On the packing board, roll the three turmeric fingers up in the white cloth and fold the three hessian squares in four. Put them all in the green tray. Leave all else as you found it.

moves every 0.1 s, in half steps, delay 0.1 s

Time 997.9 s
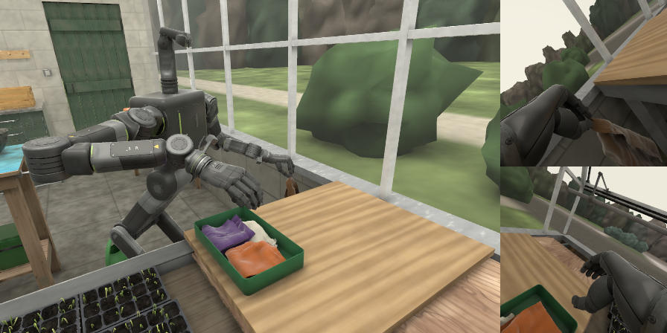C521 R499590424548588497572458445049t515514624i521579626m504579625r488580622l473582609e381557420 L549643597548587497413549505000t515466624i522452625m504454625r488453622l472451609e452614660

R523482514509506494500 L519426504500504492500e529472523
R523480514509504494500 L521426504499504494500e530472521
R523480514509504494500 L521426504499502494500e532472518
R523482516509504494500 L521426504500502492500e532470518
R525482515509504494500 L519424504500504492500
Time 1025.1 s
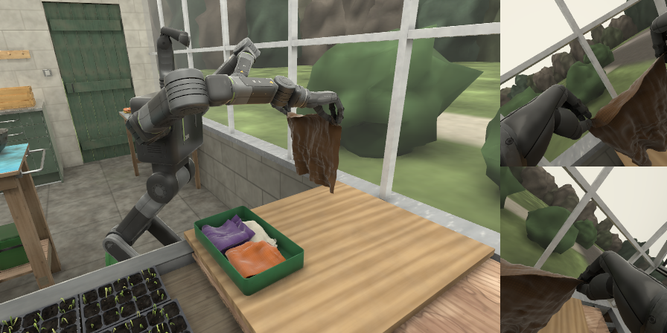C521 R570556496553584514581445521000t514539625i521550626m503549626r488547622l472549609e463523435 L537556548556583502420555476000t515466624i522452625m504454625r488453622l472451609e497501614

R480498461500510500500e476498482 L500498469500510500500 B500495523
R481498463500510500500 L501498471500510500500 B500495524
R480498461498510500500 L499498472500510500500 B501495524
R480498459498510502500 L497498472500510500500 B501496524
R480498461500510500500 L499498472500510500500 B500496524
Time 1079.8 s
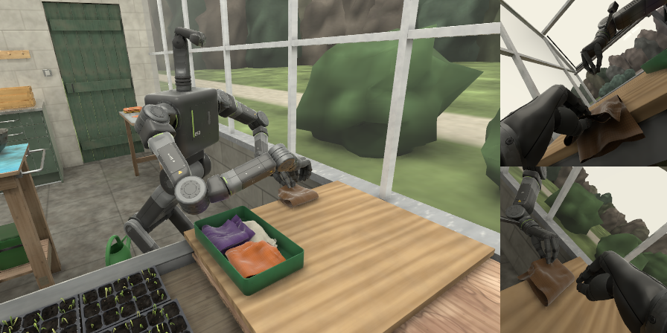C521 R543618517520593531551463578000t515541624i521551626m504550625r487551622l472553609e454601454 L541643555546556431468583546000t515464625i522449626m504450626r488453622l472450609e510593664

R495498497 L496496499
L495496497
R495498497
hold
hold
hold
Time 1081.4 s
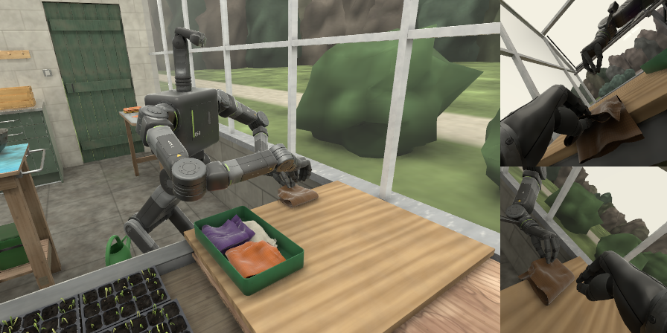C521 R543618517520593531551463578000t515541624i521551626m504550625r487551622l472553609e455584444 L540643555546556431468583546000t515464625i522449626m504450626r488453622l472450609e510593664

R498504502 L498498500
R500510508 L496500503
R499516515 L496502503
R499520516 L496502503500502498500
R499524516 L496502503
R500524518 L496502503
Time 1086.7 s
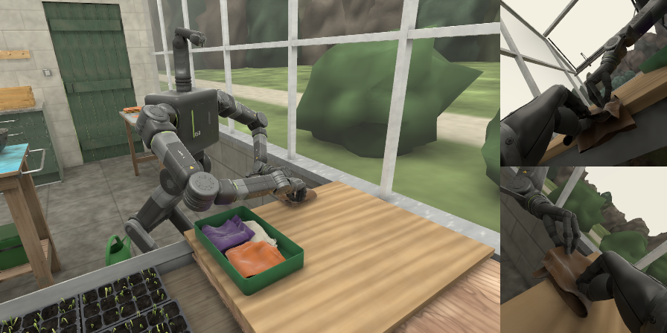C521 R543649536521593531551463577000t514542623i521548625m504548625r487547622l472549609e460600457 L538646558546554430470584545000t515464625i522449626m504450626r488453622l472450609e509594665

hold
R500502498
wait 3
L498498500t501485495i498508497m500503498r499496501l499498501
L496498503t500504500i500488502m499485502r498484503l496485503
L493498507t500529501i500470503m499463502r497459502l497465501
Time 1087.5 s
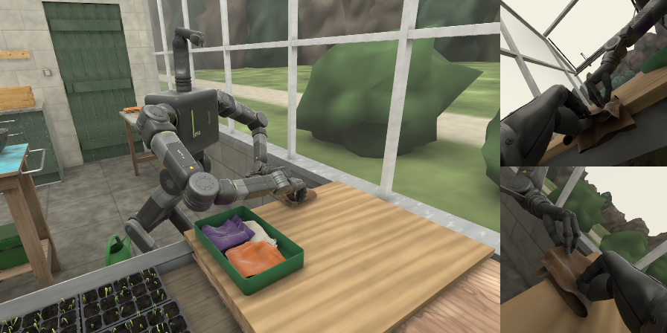C521 R543649535521593531551463577000t514542623i521548625m504548625r487547622l472549609e460600458 L538646558546554430470584545001t515463625i521448626m504446627r487447623l470446611e509594665

L492498510498500498500t500540500i499460501m500461500r498460500l501464498
L492498510i499472499m501475498r501474498l502474496
L494498509i499482497m501486497r503489498l502487496
L493498507498500498500r502493498l502491496
L491498508
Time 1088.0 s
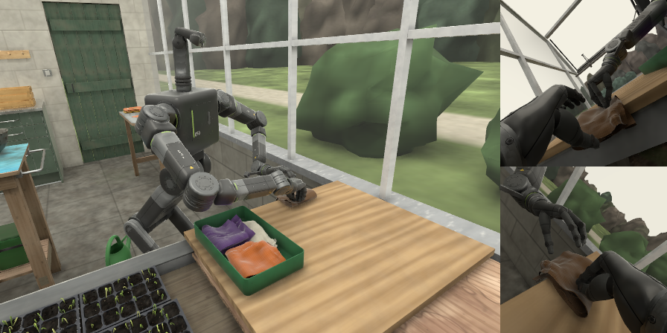C521 R543649535521593531551463577000t514542623i521548625m504548625r487547622l472549609e460600458 L536646561547552429471585544083t515503625i521405626m504404626r487406623l471407608e508593666

L491500508
L492498510
L492498510498500498500
L492498510
L493500507
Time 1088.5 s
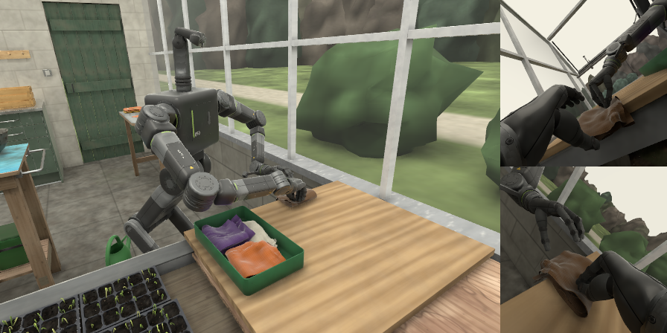C521 R543649535521593531551463577000t514542623i521548625m504548625r487547622l472549609e460600458 L534646564547551428472586542085t515503625i521403626m504403626r487403622l473406607e507592668

L493502507498498498500
L495506505495498497500
L496508503493500495500
L500510500493500495500
L500512498493500495500
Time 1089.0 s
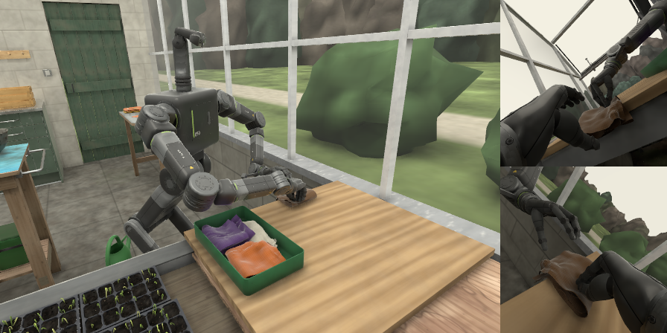C521 R543649535521593531551463577000t514542623i521548625m504548625r487547622l472549609e460600458 L534648566549546426474589538085t515503625i521403626m504403626r487403622l473405607e506594667

L499512496493500495500
L501512496493500495500
L501514496493500495500
L501514496493500495500
L499514496493500495500
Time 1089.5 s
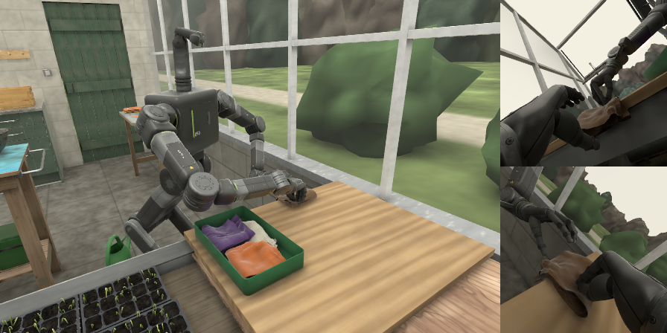C521 R543649535521593531551463577000t514542623i521548625m504548625r487547622l472549609e460600458 L534652565551539423478592532085t515503625i521403626m504403626r487403622l473405607e506600663

L499512496495500495500
L501512496495500495500
L501512496493500495500
L501508496495500497500
L500504498498500498500
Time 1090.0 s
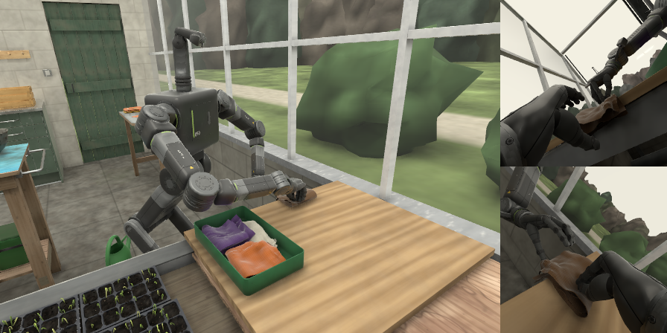C521 R543649535521593531551463577000t514542623i521548625m504548625r487547622l472549609e460600458 L534655564552532421482595526085t515503625i521403626m504403626r487403622l473405607e505605659

L500500498498500498500
hold
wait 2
L502500498
L503500493500500498500
L506500491
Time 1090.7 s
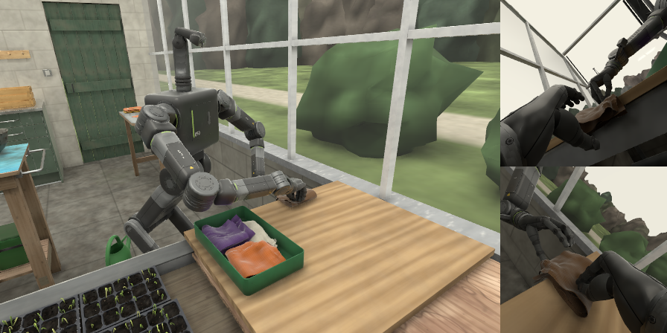C521 R543649535521593531551463577000t514542623i521548625m504548625r487547622l472549609e460600458 L535655564553531421483595525085t515503625i521403626m504403626r487403622l473405607e505606658

L506502491498498498500
L506502489
L506500489498500498500
L506500491
L504500491500500498500
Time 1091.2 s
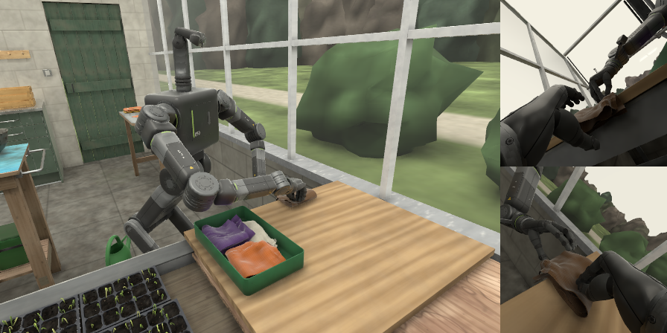C521 R543649535521593531551463577000t514543623i521548625m504548625r487547622l472549609e460600458 L537656561554528420484596523085t515503625i521403626m504403626r487403622l472404607e506608655

L506502491500500498500
L506502491498500498500
L506500489
L504500489
L504500489
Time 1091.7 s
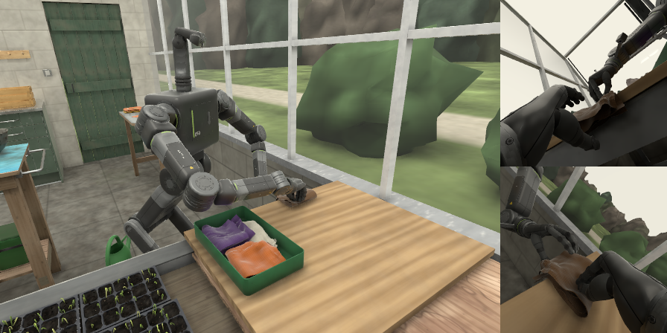C521 R543649535521593531551463577000t514543623i521548625m504548625r487547622l472549609e460600458 L539656559554526420485596522085t515503625i521403626m504403626r487403622l472404607e506610652

L506498491
L506498491
L504498489
L504498489
L504498489
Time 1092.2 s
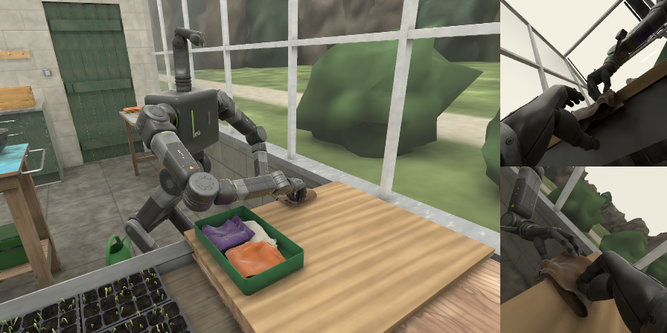C521 R543649535521593531551463577000t514543623i521548625m504548625r487547622l472549609e460600458 L540657556554527420485596522085t515503625i521403626m504403626r487403622l472404607e507610651

L504498489
L504498489
L506498489
L506500489
L504500491
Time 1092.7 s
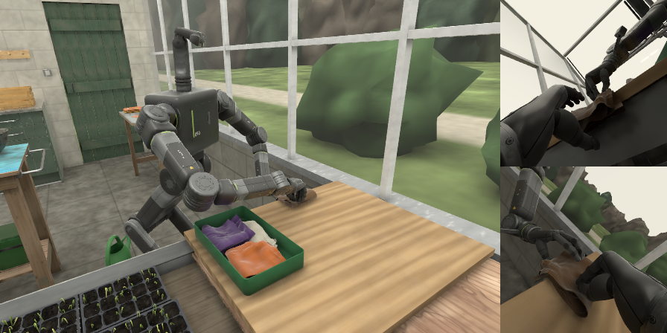C521 R543649535521593531551462577000t514543623i521548625m504548625r487547622l472549609e460600458 L542657554554527420485596522085t515503625i521403626m504403626r487403622l472404606e508611649

L504498491
L504496489
L504496489
L504494491
L503490495
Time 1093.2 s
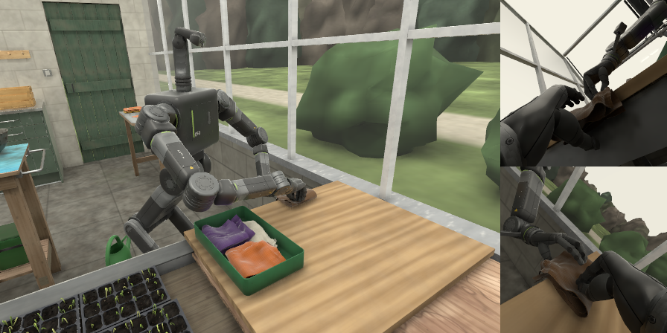C521 R543649535521593531551462577000t514543623i521548625m504548625r487547622l472549609e460600458 L543656551554527420485596522085t515503625i521403626m504403626r487403622l472403606e508612647

L500486498
R498500500 L498486500
L500488500
L500486498
L498486498
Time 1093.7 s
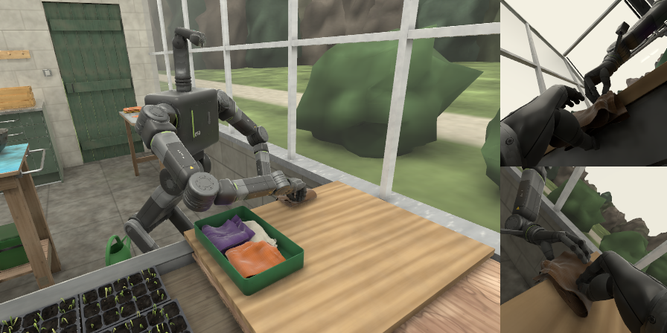C521 R543649536521593531551463577000t513542623i521548625m504548625r487547622l472549609e460600457 L544653551554527420485596522085t515503625i521403626m504403626r487403622l472403606e509610649

L498488500
L498488500
L496488503
L496488503
L494488503
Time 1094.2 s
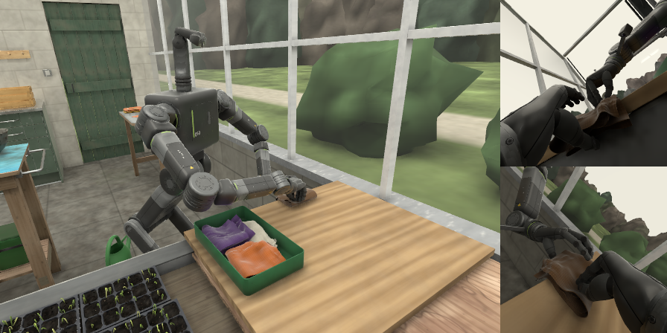C521 R543649536521593531551463577000t513543623i521548625m504548625r487547622l472549609e460600457 L543651551554527420485596522085t515504625i521403626m504403626r487403622l472403606e509608651

L497488505
L497488505
L496488503
L496488501
L496488503
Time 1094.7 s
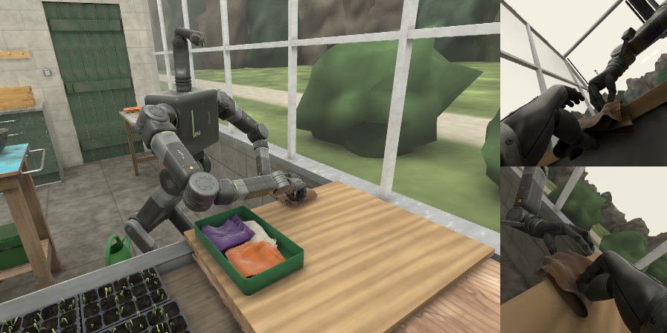C521 R543649536521593531551463577000t513543623i521548625m504548625r487547622l472549609e460600457 L543648552554527420485596522085t515504625i521403626m504403626r487403622l472403606e509607653

L496488503
L496488503
L496488503
L496488503
L496488503
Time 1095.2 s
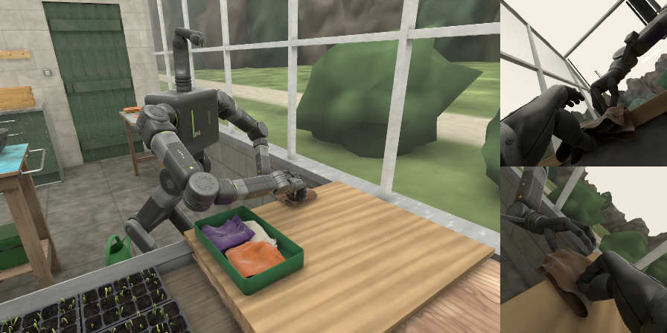C521 R543649536521593531551463577000t513543623i521548625m504548625r487547622l472549609e460600457 L542645553554527420485596522085t515504625i521403626m504403626r487403622l472403606e509605655

L496490503
L496492501
hold
hold
L498500500t500501500i500499500m500501500r500501500l500502501
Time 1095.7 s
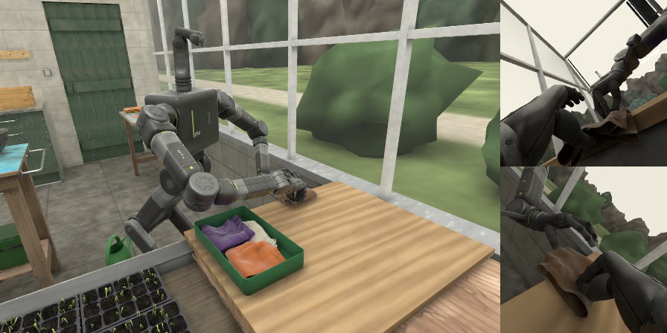C521 R543649536521593531551463577000t513543623i521548625m504548625r487547622l472549609e460600457 L542643554554527420485596522085t515504625i521403626m504403626r487403622l472403606e509604656

L498502500t500497500i500503500m500505500r500505500l500505502
L498504500
L498504500m500505500r500505500l500504501
L498502500t500497500i500503500m500505500r500505500l500506501
L498502500m500505500r500505500l500507501
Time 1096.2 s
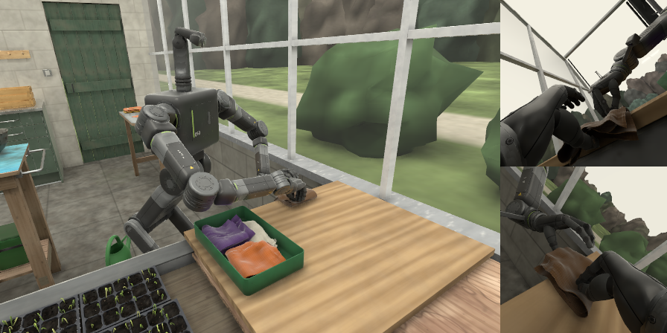C521 R543649536521593531551463577000t513543623i521548625m504548625r487547622l472549609e460600457 L541644554554527420485596522076t515500625i521407626m504410626r487410622l472411609e509604656

L498504500t500497500i500503500m500505500r500505500l500507500
L496504501i500503500m500505500r500505500l500505500
L496502501t500498500m500505500r500505500l500505500
L498502500t500498500i500503500m500505500r500505500l500506500
L498502500t500498500i500503500m500505500r500505500
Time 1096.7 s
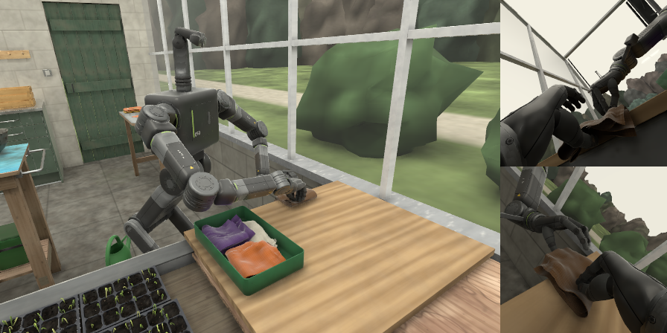C521 R543649536521593531551463577000t513543623i521548625m504548625r487547622l472549609e460600457 L541646555554527420485596522067t515496625i521412626m504418626r487418622l472421609e509605655

L498502500t500498500m500505500r500505500l500505500
L498504500t500498500i500503500m500505500r500505500l500505500
L498504500t500498500i500503500m500506500r500505500l500506500
L498502502t500498500i500503500m500505500r500505500l500505500
L498502502t500497500i500504500m500506500r500505500l500505500
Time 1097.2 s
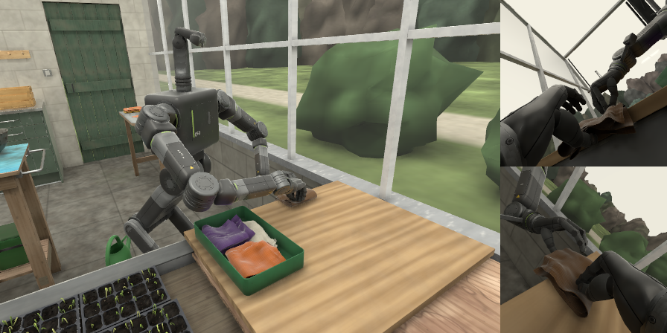C521 R543649536521593531551463577000t513543623i521548625m504548625r487547622l472549609e460600457 L541647555554527420485596522057t515494625i521416626m504427626r487426622l472430609e508605655

L496504501m500506500r500505500l500505500
Lt500496500i500504500m500506500r500505500l500505500
L498502500t500496500i500505500m500506500r500505500l500505500
L498504500t500496500i500505500m500506500r500505500l501505500
L498504500t500494500i500506500m500506500r500505500l501505500
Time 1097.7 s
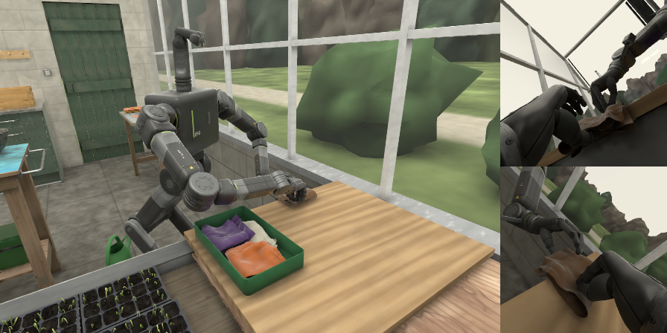C521 R543649536521593531551463577000t513543623i521548625m504548625r487547622l472549609e460600457 L541648556554527420485596522044t515489625i521423626m504436626r487434622l472438609e508606655

L498502500t500493500i500506500m500506500r500505500l500505500
L498502500t500492500i500507500m500506500r500505500l500505500
L496504501t500492500i501507500m500506500r500505500l500505500
L496504501t500492499i501507499m500506499r500505500l500505500
L498502500t500492499i500507499m500506499r500506500l500505500
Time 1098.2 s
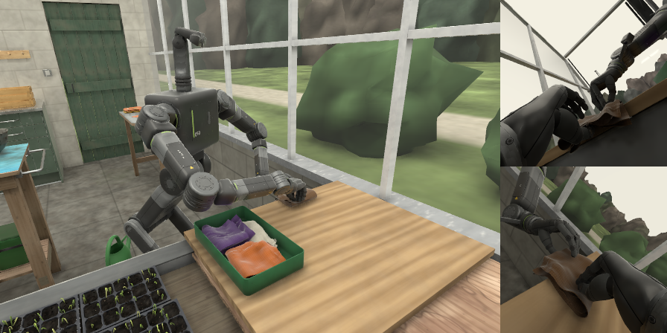C521 R543649536521593531551463577000t513543623i521548625m504548625r487547622l472549609e460600457 L540650556554527420485596522023t515477625i521434626m504446626r487442622l472446609e508607655

L498502500t500493500i500506500m500505500r500506500l500505500
L498502500t500494500m500505500r500506500
L498502500t500494500i500504500m500505500r500506500
L498502500t500494500i500506500r500505500
L498504502t500494500
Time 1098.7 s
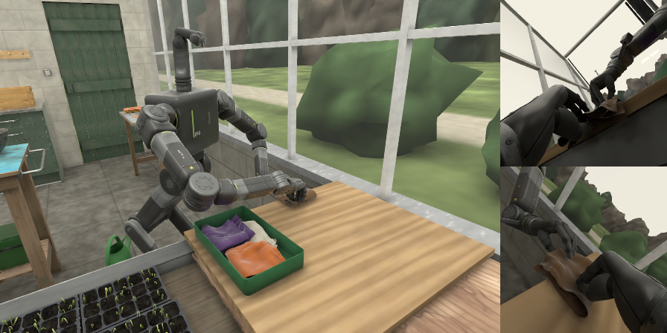C521 R543649536521593531551463577000t513543623i521548625m504548625r487547622l472549609e460600457 L540651556554527420485596522006t515468625i521442626m504452626r487451622l472451609e507607654

L498504502t500493500i500506500
Lt499492500i500506500m500502499
Lt500491499i500506499
Lt500496499i500508498
Lt501488497i499506498m500505497
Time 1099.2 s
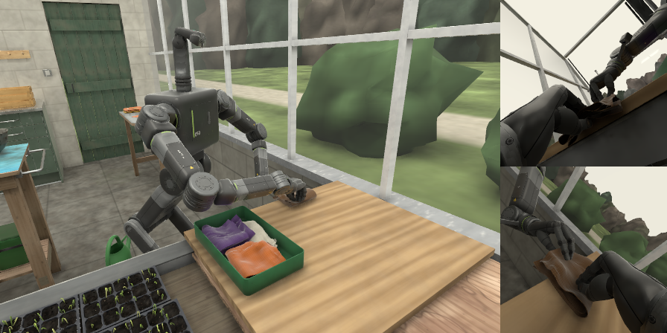C521 R543649536521593531551463577000t513543623i521548625m504548625r487547622l472549609e460600457 L540651557554527420485596522002t515466626i522448626m504450627r487453622l472451609e507607654

Lt501483495i499508497m501507496
Lt502478493i498509496m501508496
hold
hold
R498496498 Li500508497
R498488498
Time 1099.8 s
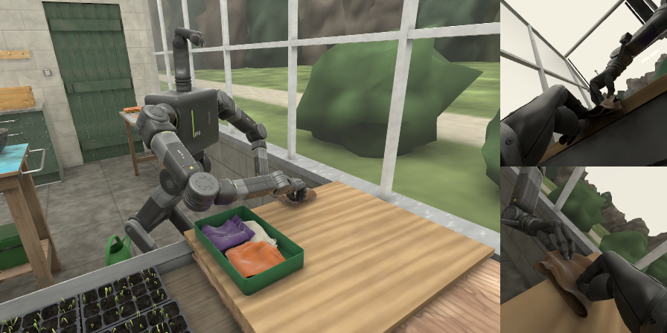C521 R543649536520593531551463577000t513542623i521548625m504548625r487547622l472549609e460600457 L540651557554527420485596522001t514466626i521450625m504449627r487452622l472451609e507607654

R500480500
R500474500
R498470498 L498498498t502478493i499509497
R497470496
R499472494
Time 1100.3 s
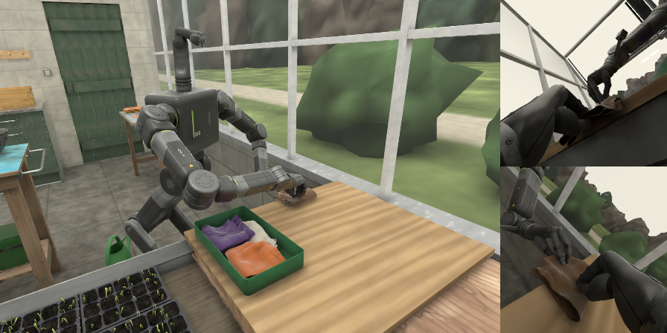C521 R543642535521593531551463577000t513542623i521548625m504548625r487547622l472549609e460597455 L540651557554527420485596522001t515465626i522449626m504449628r487452622l472451609e507607654

R500472488l500501500
R497462476502504498500t503507497i500499500m500502500r499506500l499505500 L500496498
R495452464502506498500t502493500i500509501m500512500r500512501l498514501
R494450456502508500500t501483501i501517501m499520500r499520500l500520500 L500494498
R493452454502508500500t501483501i500517501m500517501r500514500l501515500e479470467 L499494496
